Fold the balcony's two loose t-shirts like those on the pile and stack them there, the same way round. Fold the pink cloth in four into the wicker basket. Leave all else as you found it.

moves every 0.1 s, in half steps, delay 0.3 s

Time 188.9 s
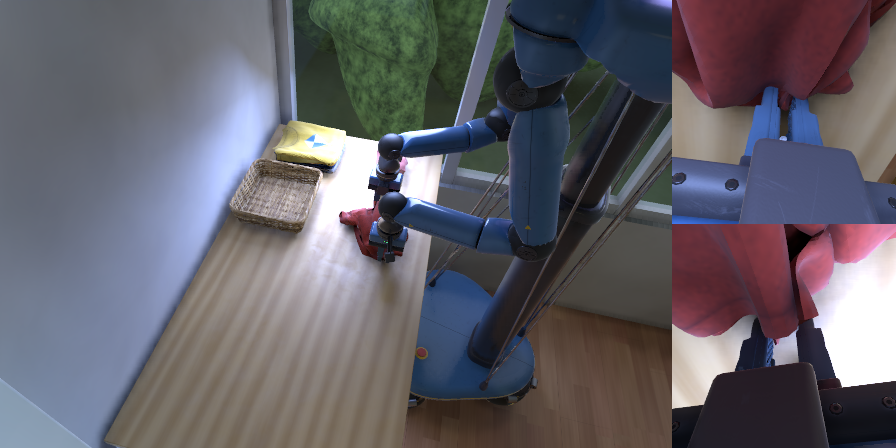C548 R542759497498600495404500529016e621688513 L540758447502600508597501475011e608683405

L499504497499500497496
R498506499
L498504499
hold
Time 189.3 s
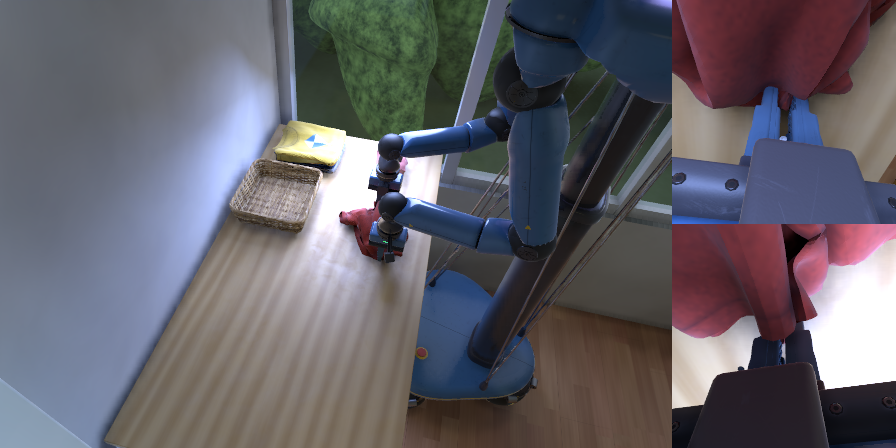C548 R542759497498600495404500529009e621688513 L540758447501600509597501475012e608683405

R500504500500500500492 L501504498500500500495
hold
L501504498498500499500
R501504498
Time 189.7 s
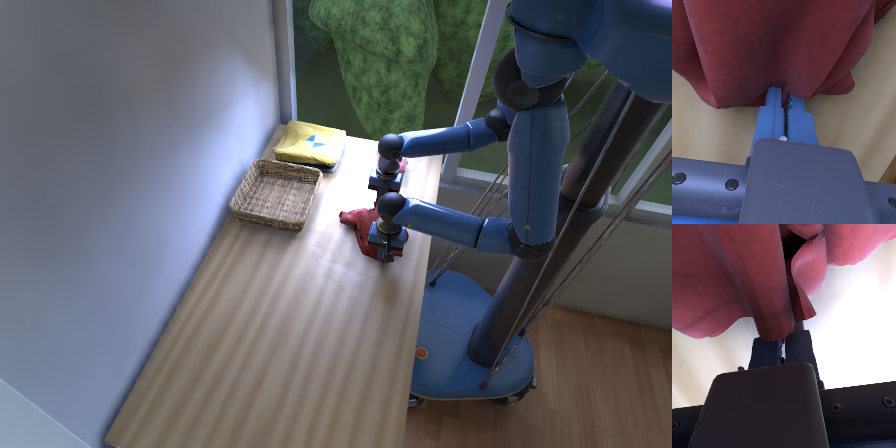C548 R542759497498600495404500529008e621688513 L540758447502600509597500475003e608683405

R501504498
hold
hold
R500506500
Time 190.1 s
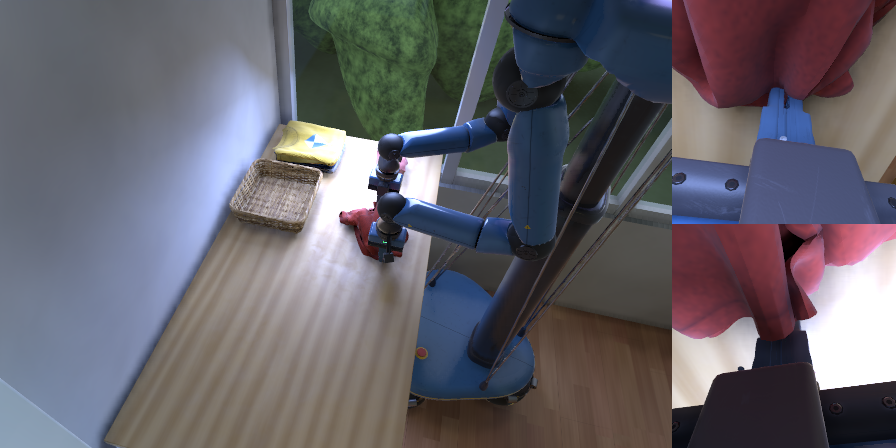C548 R542759497498600495404500529004e621688513 L540758447502600509597500475003e608683405

hold
L499506497
R500504500
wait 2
R501502498 L501504498
R501494498e500490500 L501494498e498490499
R500478500e500472500 L501478498e498474499
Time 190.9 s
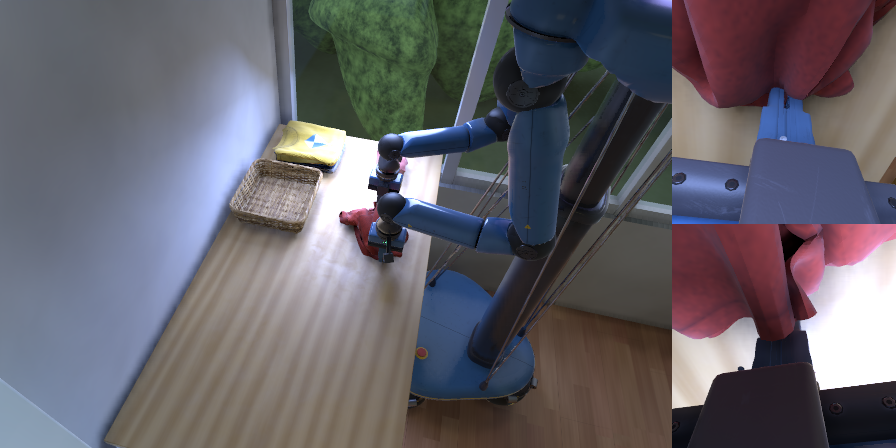C548 R542759497498600495404500529004e621688513 L540758447502600509597500475003e608683406

R500460500e500460500 L500462500e498460499
R500448500e502458501 L500450500e500456500
R500450500e502458501 L500448500e501458498
R500458500e500460500 L500456500e500460500
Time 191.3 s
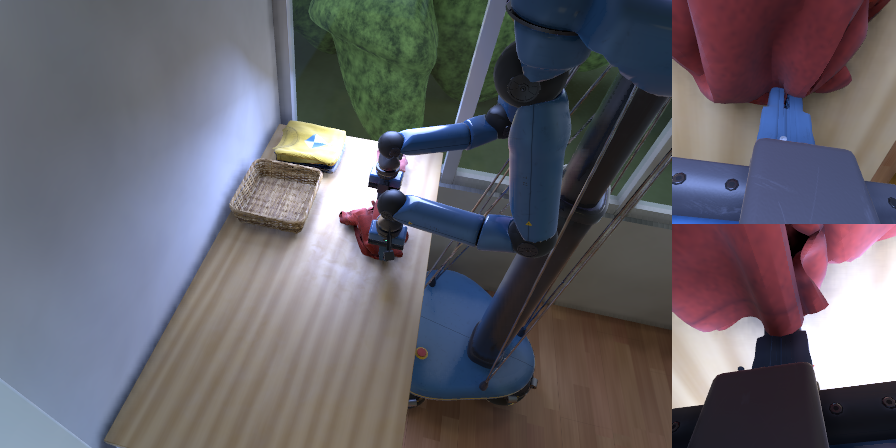C548 R542754497498600495404500529004e621683513 L540753446502600508597500475003e608678405

R500460500e500460500 L500462500e500460500
R500462500e500460500 L500462500e500460500
R500470500e500460500 L500470500e497460501
R500484500e500472500 L500484500e497472501
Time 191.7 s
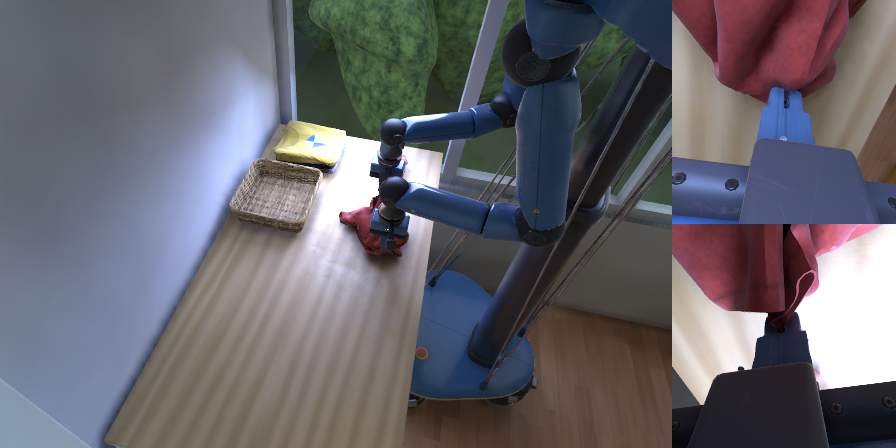C548 R542743497498600495404500529004e621674513 L540743446502600508597500475003e608669405

hold
L500500500
hold
hold
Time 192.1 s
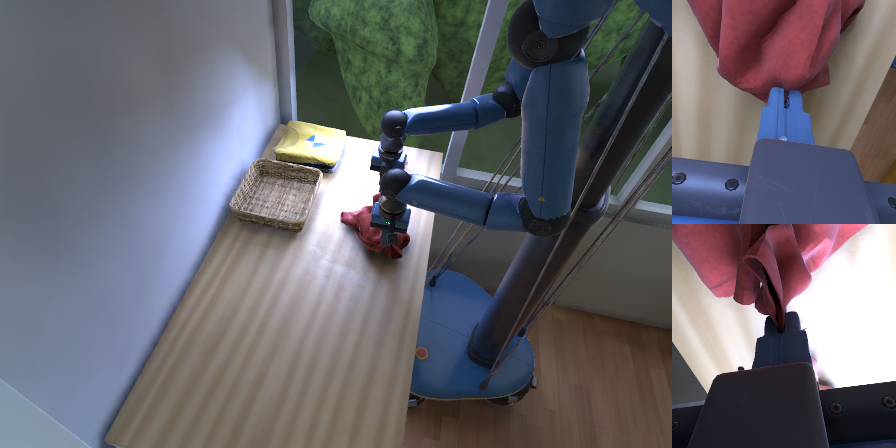C548 R542739497498600495404500529004e621668513 L540739446502600508597500475003e608663405

hold
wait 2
R496488500500498504500 L486488501501500503500
R490476501499496506500 L471476501503500507500
R485464502498496511500 L455464501504500509500
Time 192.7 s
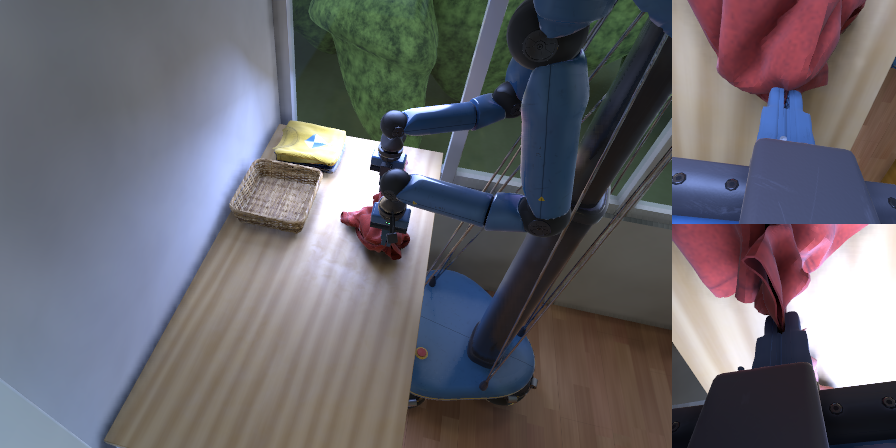C548 R542739497498600495404500529004e621668513 L540739446502600508597500475003e608663405

R479452504499496513500 L444454499504500512500
R476446504499496513500 L440446498505500515500
R475444506498496515500 L444444496505500515500
R474442505499498516500 L449442492506500513500
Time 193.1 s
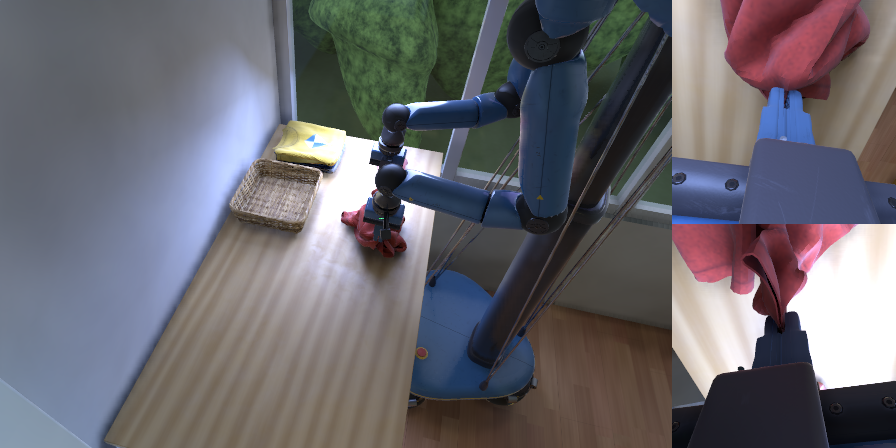C548 R539733497492599494404494526004e622668514 L532733446497599511597506475003e607664407

R474438505502498515500 L451440489506500513500
R472438507502498515500 L453438488505500515500
R470436507501500517500 L455436486505500515500
R470434507501500517500 L456436484505500515500
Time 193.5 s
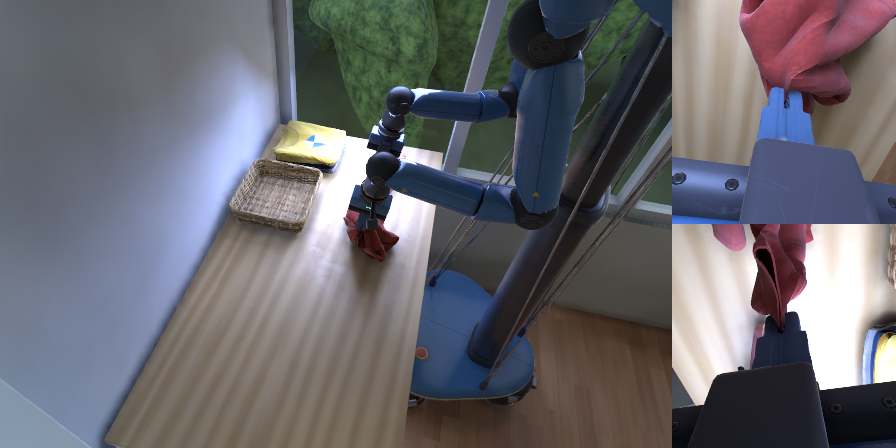C548 R534720499481598493404483524004e624668514 L520720445487598515595517475003e605665412

R472434507502500515500 L458434484507500516500
R472434507502500515500 L461434483507502516500
R474434508501500517500 L460434480507502516500
R476434509501500517500 L462434481507504516500
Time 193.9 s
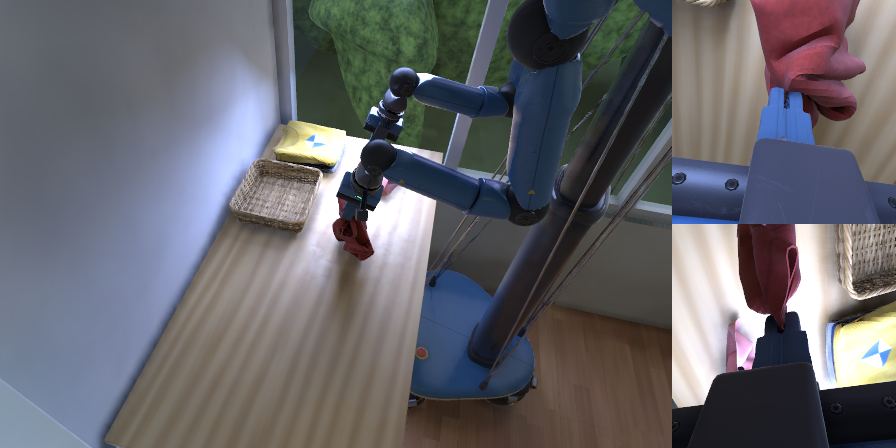C548 R527706500469595494407471523004e623668514 L510706442476595519593528476003e602666415

R476434509503502518500 L462432481507504516500
R477432507505504519500 L463432480506504518500
R479432508505502519500 L466432479507504519500
R480430509503502518500 L466430479507504519500
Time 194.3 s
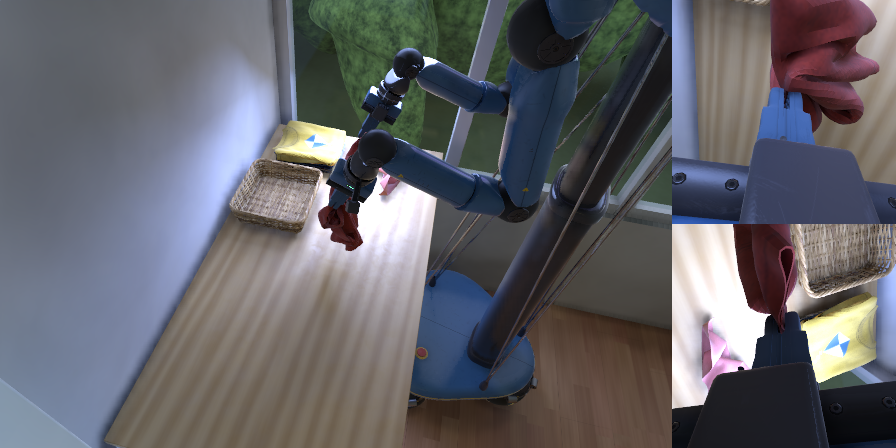C548 R521689502456589496413458523004e620668514 L501689437464590526587542476003e596667419

R480432509503502518500 L469432478507504516500
R484446507502502515500 L475446483506504513500
R490462505501502510500 L482462487504502509500
R496478502 L491480492501500506500
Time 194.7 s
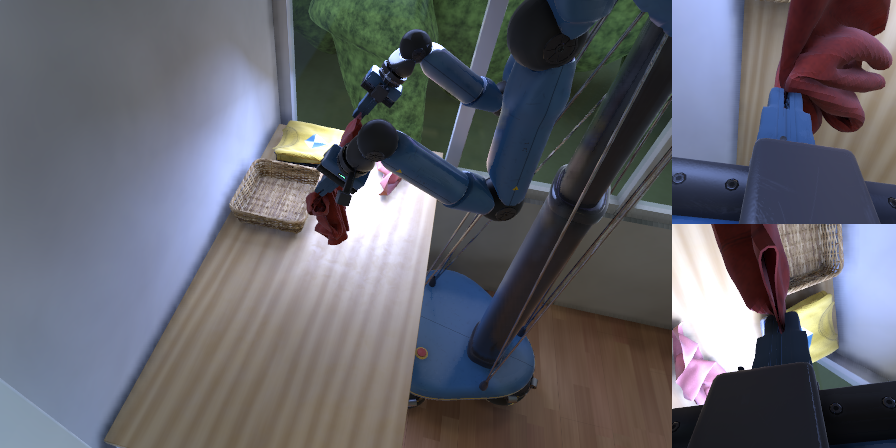C548 R516674504443582499420445524004e617667513 L493674433453582532580555476003e588668420

L497492498
L500498500
hold
hold
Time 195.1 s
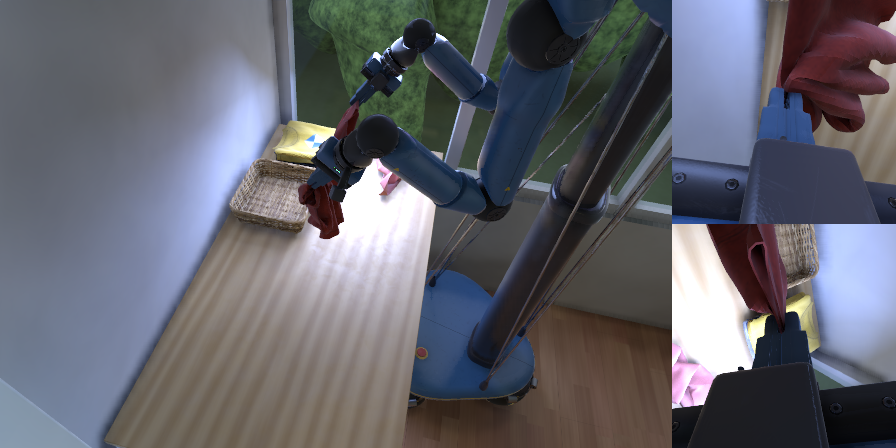C548 R515669505440580500422442524004e616667513 L491669431450580534577559476003e585668420

hold
hold
hold
hold
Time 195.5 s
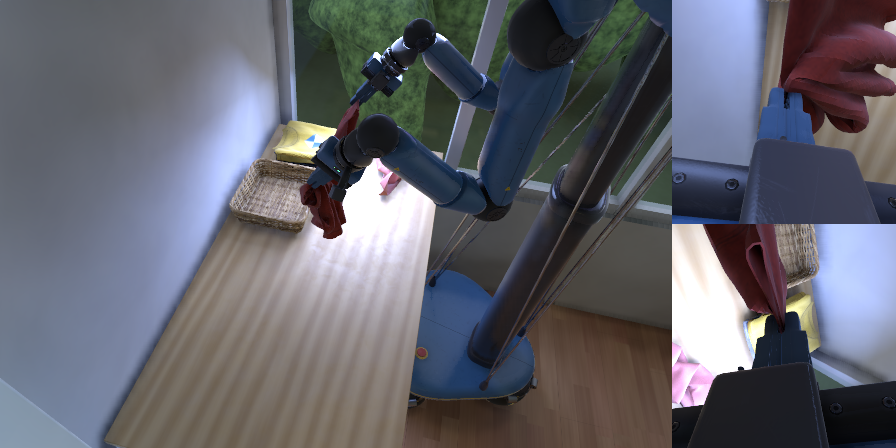C548 R515669505440580500422442524004e616667513 L491669431450580534577559476003e585668420

hold
hold
hold
hold
